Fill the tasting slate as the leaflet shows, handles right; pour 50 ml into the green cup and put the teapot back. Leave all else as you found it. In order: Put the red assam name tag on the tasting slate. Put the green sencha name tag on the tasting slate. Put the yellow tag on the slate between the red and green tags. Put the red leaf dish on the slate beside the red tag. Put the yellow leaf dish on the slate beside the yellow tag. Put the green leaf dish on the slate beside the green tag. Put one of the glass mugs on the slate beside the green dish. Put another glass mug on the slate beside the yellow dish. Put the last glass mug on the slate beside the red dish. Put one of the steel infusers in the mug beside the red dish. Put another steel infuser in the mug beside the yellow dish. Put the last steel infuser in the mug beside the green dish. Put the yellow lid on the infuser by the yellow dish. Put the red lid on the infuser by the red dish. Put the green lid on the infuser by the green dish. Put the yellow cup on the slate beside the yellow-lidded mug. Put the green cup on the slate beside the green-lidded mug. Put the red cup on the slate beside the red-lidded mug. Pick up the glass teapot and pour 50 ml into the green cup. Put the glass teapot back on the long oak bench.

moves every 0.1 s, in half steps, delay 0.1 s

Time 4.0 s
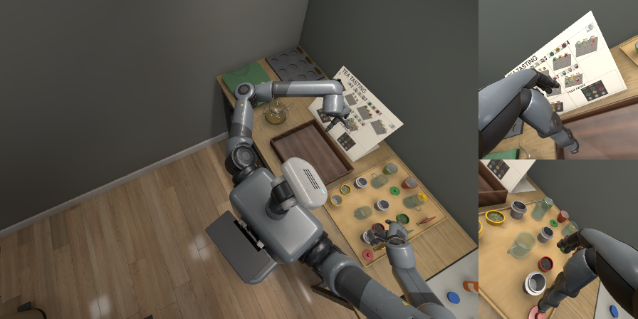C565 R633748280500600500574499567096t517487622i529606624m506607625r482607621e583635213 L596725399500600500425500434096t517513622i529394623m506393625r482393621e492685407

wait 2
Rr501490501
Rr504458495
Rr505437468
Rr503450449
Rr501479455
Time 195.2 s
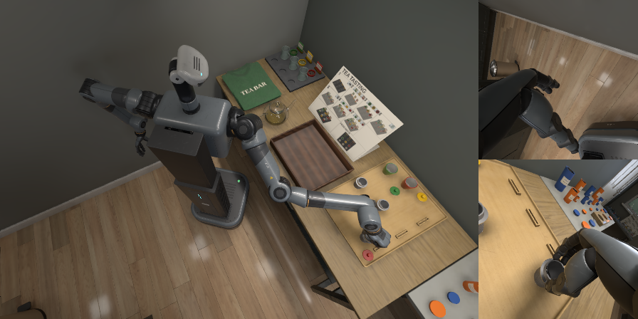C565 R634770280500600500584500446038t517517624i526572624m506571625r487540565e527727319 L327829421546585474588460526096t517513622i529394623m506393625r482393621e317693424

Ri500495499r500500497
Rm500493498r500500497
Rt501512498r500500497
Rr500500497
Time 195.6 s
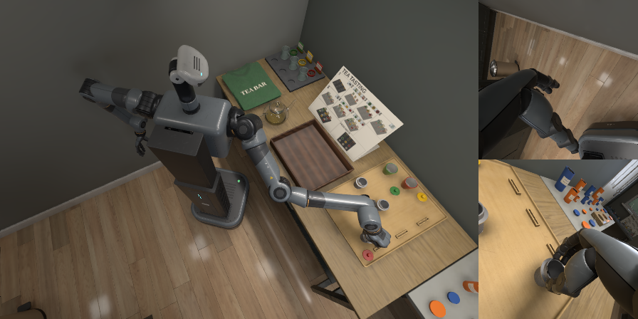C565 R634770280500600500584500446037t517518623i526572624m506572625r487540561e527727319 L327829421546585474588460526096t517513622i529394623m506393625r482393621e317693424

R500496500i500494499
R500482500t501513498m500492498r500501498
R500462502r500501498
R497440512500498500500
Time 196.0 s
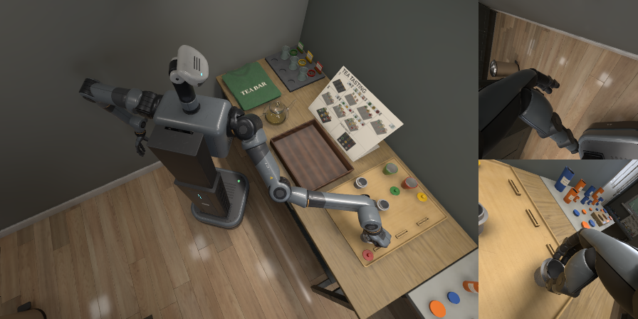C565 R634767280500600500584499447037t517518623i526572624m506571625r487541558e526726318 L327829421546585474588460526096t517513622i529394623m506393625r482393621e317693424

R494428528500496500500r500501499
R489432555502492500500t501514498
R485446579502488502500t501515497i500493499m500491497r500501499e477502490
R481464597500484502500t501516497e472510494
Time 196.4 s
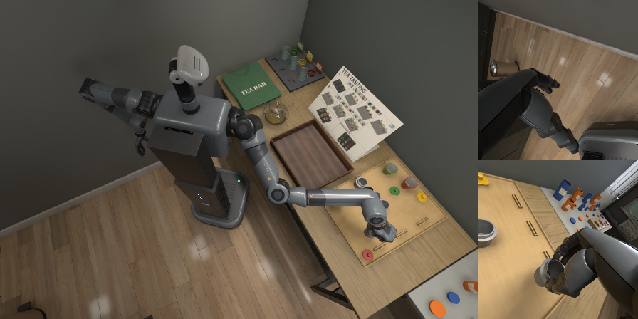C565 R632753288501600500587499450037t517518623i526571624m506571625r487542557e523725316 L327829420546585474588460526096t517513622i529394623m506393625r482393621e317693424

R481480607500482502500e474518500
R480488611502482500500
R480488613502480500500
R478486613502480502500
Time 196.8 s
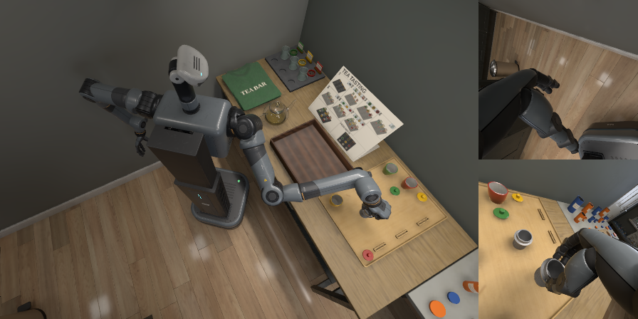C565 R628748310501600500592499462036t517518623i526571625m506571625r486542556e518730317 L327829421546585474588460526096t517513622i529394623m506393625r482393621e317693424

R478488611502482502500
R480486611502482502500
R480488613502482502500e505508508
R478488612502482502500
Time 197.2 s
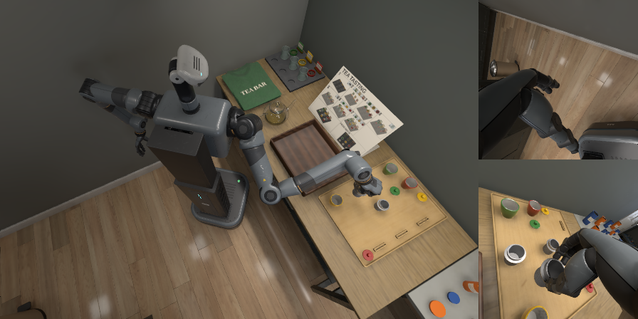C565 R623745334501600500597499475036t517518623i526571625m506571625r486542556e518733319 L327829421546585474588460526096t517513622i529394623m506393625r482393621e317693424

R478486611502482500500
R480484611502480500500
R480486611502480502500
R480486611500482502500
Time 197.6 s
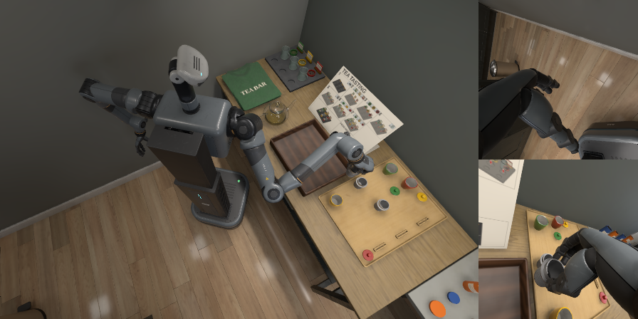C565 R618742358501600500599499488036t517518623i526571625m506571625r486542556e522734322 L327829421546585474588460526096t517513622i529394623m506393625r482393621e317693424

R478486609500482500500e534498519
R478486609502482500500e536494519
R478486609502482500500
R478486609502482500500
